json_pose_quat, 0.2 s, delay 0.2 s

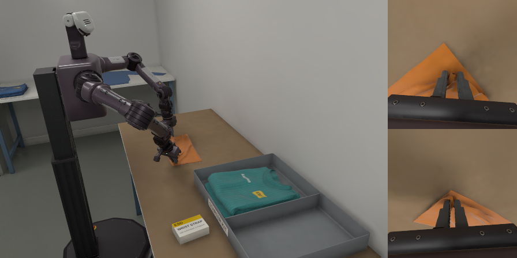R 434 -143 824, 34 35 -87, -67 74 3, 8. L 494 167 824, 7 0 -100, 74 67 5, 18. Base. Camera 107 -1569 1645, 27 87 -40, 95 -32 -5
{"right": {"position": [0.434, -0.143, 0.824], "rotation": [0.231, -0.346, 0.904, 0.106], "gripper": 0.008}, "left": {"position": [0.494, 0.167, 0.824], "rotation": [0.031, 0.408, 0.912, 0.012], "gripper": 0.018}, "base": [0.000, 0.000, 0.000]}

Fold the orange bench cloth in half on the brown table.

{"right": {"position": [0.427, -0.149, 0.830], "rotation": [0.230, -0.345, 0.904, 0.105], "gripper": 0.041}, "left": {"position": [0.487, 0.170, 0.830], "rotation": [0.030, 0.404, 0.914, 0.012], "gripper": 0.038}}
